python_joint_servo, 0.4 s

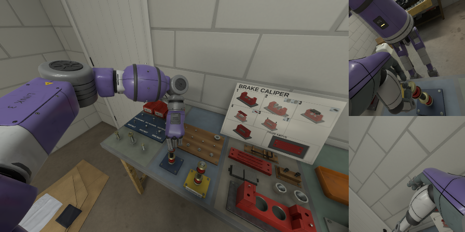R joints 38 50 21 129 -102 52 -103, 459 -226 468, 37 92 -9, 91 -35 21, 96, tips 15 -12 123, 21 106 124, 4 106 125, -13 107 122. L joints 114 36 -106 88 129 -92 -113, 410 133 149, 0 1 -100, 95 32 0, 12, tips 17 -28 107, 18 -66 108, 6 -44 74, -10 -40 66. Torso joints 481. Base. Camera 142 28 523, 73 26 -63, 33 -94 0
right.servo_j([0.670, 0.873, 0.366, 2.254, -1.779, 0.903, -1.798])
right.gripper.move(0.096)
right.move_thumb(0.015, -0.012, 0.123)
right.move_index(0.021, 0.106, 0.124)
right.move_middle(0.004, 0.106, 0.125)
right.move_ring(-0.013, 0.107, 0.122)
left.servo_j([1.994, 0.626, -1.842, 1.540, 2.246, -1.601, -1.976])
left.gripper.move(0.012)
left.move_thumb(0.017, -0.028, 0.107)
left.move_index(0.018, -0.066, 0.108)
left.move_middle(0.006, -0.044, 0.074)
left.move_ring(-0.010, -0.040, 0.066)
torso.move(0.481)
base.move(0.000, 0.000, 0.000)

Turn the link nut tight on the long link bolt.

right.servo_j([0.668, 0.873, 0.367, 2.253, -1.778, 0.904, -1.799])
left.servo_j([2.032, 0.915, -1.878, 1.804, 2.224, -1.074, -1.257])
left.move_thumb(0.017, -0.028, 0.106)
left.move_middle(0.006, -0.044, 0.073)
